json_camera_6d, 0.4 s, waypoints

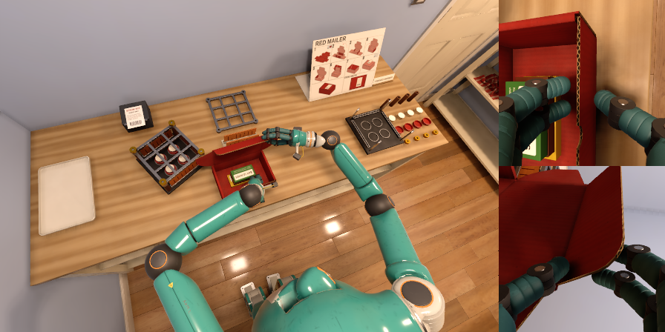R 62 -106 847, -100 -5 8, -6 -27 -96, 24, tips 0 -20 144, 12 27 147, -12 16 144. L 42 87 931, 17 -2 98, 28 96 -3, 20, tips 0 20 145, 12 -18 146, -12 -17 146. Base. Camera 974, 8 -40 -91
{"right": {"position": [0.062, -0.106, 0.847], "rotation": [-0.070, 0.961, -0.269, -0.063, -0.273, -0.960], "gripper": 0.024, "thumb": [0.000, -0.020, 0.144], "index": [0.012, 0.027, 0.147], "middle": [-0.012, 0.016, 0.144]}, "left": {"position": [0.042, 0.087, 0.931], "rotation": [0.945, -0.280, -0.171, 0.279, 0.960, -0.028], "gripper": 0.020, "thumb": [0.000, 0.020, 0.145], "index": [0.012, -0.018, 0.146], "middle": [-0.012, -0.017, 0.146]}, "base": [0.000, 0.000, 0.000]}

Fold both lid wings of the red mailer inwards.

{"right": {"position": [0.063, -0.113, 0.844], "rotation": [-0.080, 0.731, -0.678, -0.120, -0.682, -0.721], "gripper": 0.033, "thumb": [0.000, -0.025, 0.145], "index": [0.012, 0.027, 0.147], "middle": [-0.012, 0.023, 0.146]}, "left": {"position": [-0.006, 0.090, 0.886], "rotation": [0.971, 0.189, -0.146, -0.172, 0.978, 0.121], "gripper": 0.047, "thumb": [0.000, 0.032, 0.146], "index": [0.012, -0.032, 0.146], "middle": [-0.012, -0.032, 0.147]}, "base": [0.000, 0.000, 0.000]}
